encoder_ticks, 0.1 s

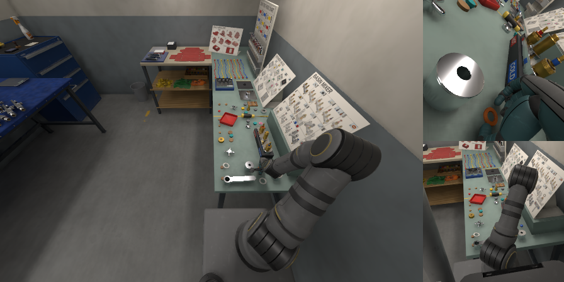R joints 46 32 23 136 7 -22 -23, 413 -116 799, 0 0 -100, 97 -25 0, 20, tips 14 17 90, 14 62 92, 6 36 62. Torso joints 548. Base. Head 0 50. Camera 16 158 1516, 64 0 -77, 0 -100 0
2575,2414,2313,3597,2132,1793,1782,20,14,17,90,14,62,92,6,36,62,548,0,0,2048,2047,2617

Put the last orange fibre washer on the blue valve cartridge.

2574,2414,2312,3598,2133,1793,1782,15,14,22,90,14,57,92,6,36,62,548,0,0,2048,2047,2617
